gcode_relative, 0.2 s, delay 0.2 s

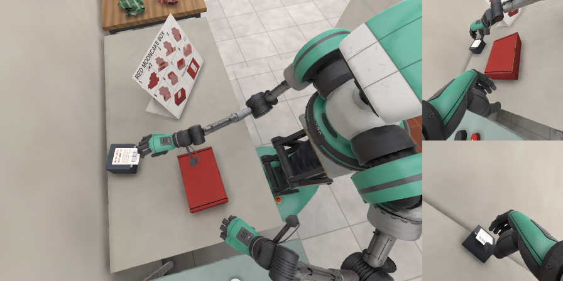R 727 -120 914, 68 -7 -73, 73 3 68, 30, tips 15 24 124, 21 69 125, 4 69 125, -12 70 122, -28 72 109. L 455 223 938, 1 0 -100, -64 77 0, 30, tips 15 -25 125, 21 -69 125, 4 -69 125, -12 -70 121, -27 -72 109. Base. Camera 518 201 1639, -7 -40 -91, -97 23 -3

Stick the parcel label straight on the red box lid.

T1 G91 G1 X0.5 Y-0.8 Z0.4 A0.2 B-0.3 C-0.7 S30.1
T2 G91 G1 X0.0 Y0.0 Z0.0 A0.0 B0.0 C0.0 S29.9
